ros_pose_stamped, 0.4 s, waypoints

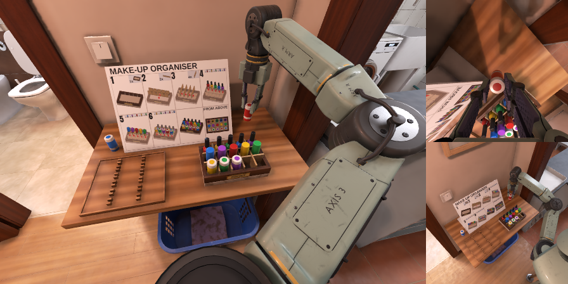R 768 -122 149, 1 -1 -100, -59 -81 0, 28. Base. Camera 238 1 476, 72 1 -70, 1 -100 0
pose: {position: {x: 0.7679, y: -0.1224, z: 0.1494}, orientation: {x: 0.950, y: -0.311, z: 0.006, w: 0.003}}
gripper: {position: 0.0277}
base: {forward: 0.0000, left: 0.0000, turn_left: 0.000}

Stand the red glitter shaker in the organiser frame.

pose: {position: {x: 0.6720, y: -0.1094, z: 0.1867}, orientation: {x: 0.953, y: -0.303, z: 0.000, w: 0.000}}
gripper: {position: 0.0180}
base: {forward: -0.0001, left: 0.0000, turn_left: 0.000}
